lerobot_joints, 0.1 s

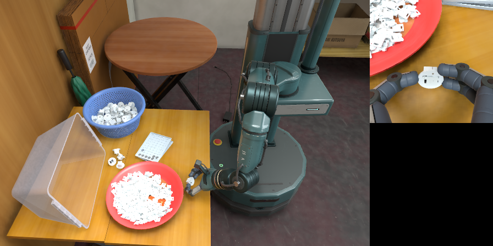R joints 54 -37 62 93 -60 61 -126, 385 -365 16, -41 -67 -62, -89 43 12, 23, tips 0 -21 108, 10 13 109, -10 18 109. Torso joints 413. Camera 924 -391 826, -71 2 -70, 3 100 -1
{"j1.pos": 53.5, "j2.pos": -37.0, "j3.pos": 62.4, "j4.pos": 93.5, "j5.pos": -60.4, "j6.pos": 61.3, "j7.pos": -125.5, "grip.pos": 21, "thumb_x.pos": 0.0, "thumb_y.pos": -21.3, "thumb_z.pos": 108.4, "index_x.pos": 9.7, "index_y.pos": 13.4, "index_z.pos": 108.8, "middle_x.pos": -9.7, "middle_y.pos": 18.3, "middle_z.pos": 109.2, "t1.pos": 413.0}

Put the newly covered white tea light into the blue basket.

{"j1.pos": 51.4, "j2.pos": -34.3, "j3.pos": 64.6, "j4.pos": 87.8, "j5.pos": -53.1, "j6.pos": 65.7, "j7.pos": -126.6, "grip.pos": 7, "thumb_x.pos": 0.0, "thumb_y.pos": -19.9, "thumb_z.pos": 107.9, "index_x.pos": 9.7, "index_y.pos": 11.3, "index_z.pos": 108.3, "middle_x.pos": -9.7, "middle_y.pos": 16.9, "middle_z.pos": 108.6, "t1.pos": 413.7}
